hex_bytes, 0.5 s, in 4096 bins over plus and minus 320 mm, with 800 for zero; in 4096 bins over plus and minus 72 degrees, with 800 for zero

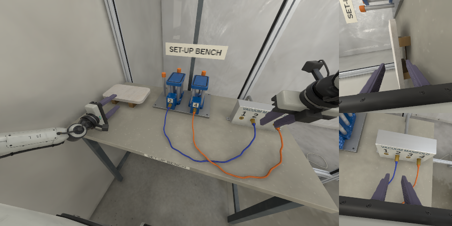R 384 312 299, 14 91 40, 96 -2 -29, 36. L -316 387 539, 24 11 97, -3 99 -10, 64. Camera 1273, 0 66 75, 100 0 0

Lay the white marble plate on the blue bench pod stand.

800800800800800800B828037FD9B980080F803803
